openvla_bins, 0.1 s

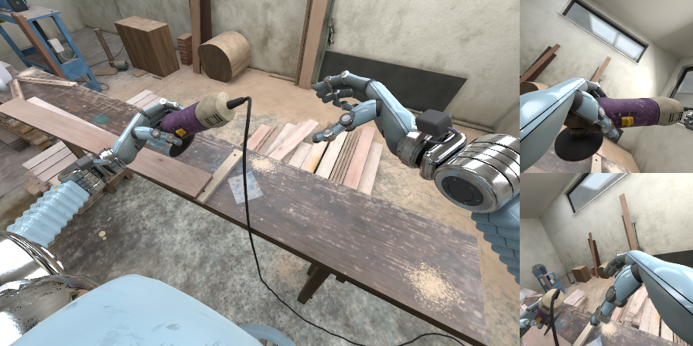R 117 -117 415, -84 15 52, 16 -85 50, 108, tips 16 27 127, 25 151 127, 6 151 127, -12 152 122, -27 153 106. L -209 -119 566, 98 13 13, -8 95 -31, 66, tips 15 -47 129, 24 -130 128, 6 -129 127, -12 -127 122, -28 -127 107. Camera 549, 0 -64 -77

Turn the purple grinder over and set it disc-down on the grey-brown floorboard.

128 128 128 128 128 128 255 128 128 128 128 128 128 128 128 128 128 128 128 128 128 128 114 130 134 130 118 139 121 128 128 128 128 128 128 128 128 128 128 128 128 128 128 128
